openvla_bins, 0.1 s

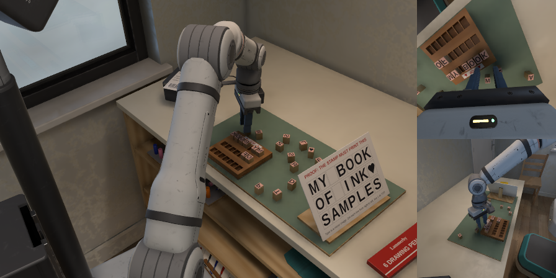R 108 -42 1342, -1 79 61, -20 -60 78, 30. Camera 876, -8 -78 -62

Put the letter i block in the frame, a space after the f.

129 126 136 129 116 113 69
